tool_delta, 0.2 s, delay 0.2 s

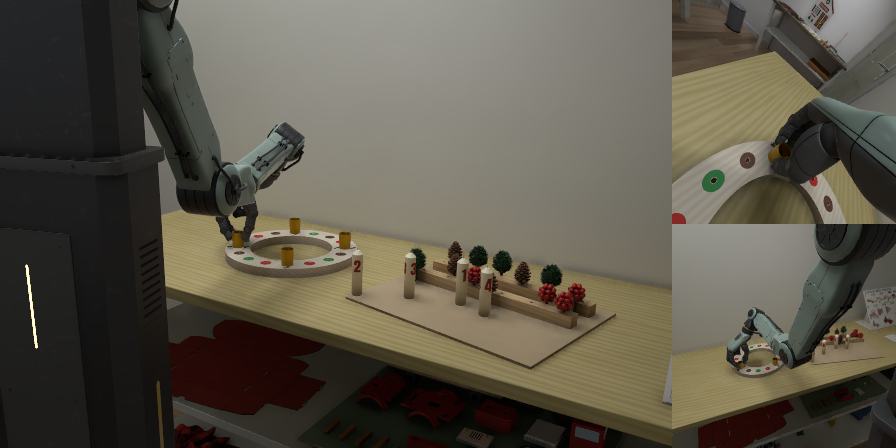R -232 450 1551, 0 100 0, -90 0 43, 19, tips 19 37 148, 31 76 150, 8 76 149, -13 48 75. Base. Camera 506, 0 26 96, 100 -1 0

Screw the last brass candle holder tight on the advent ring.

R501501500500500571485t504523492i498487496m500490496r500501496 B500500500
